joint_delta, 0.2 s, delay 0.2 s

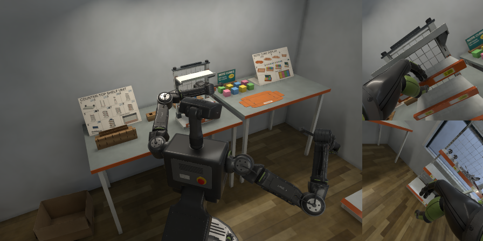R joints 143 113 -96 114 68 -99 21, 290 -581 937, 7 -5 -100, 86 -50 8, 42, tips 15 18 124, 24 75 125, 6 75 125, -10 40 66, -21 39 59. L joints 114 18 -105 73 43 -92 96, 681 191 1026, 47 31 -83, -59 -59 -55, 17, tips 15 -31 125, 24 -62 125, 7 -63 126, -10 -40 65, -21 -39 59. Torso joints 239. Base. Camera -837 -321 1798, 77 35 -53, 37 -93 -7

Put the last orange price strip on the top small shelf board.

R500499500501500499501500t500499500m500501500r500500500l500500500 L540609511722548403559499t500500500i500501500m500499500r500500500l500500500 B500500500
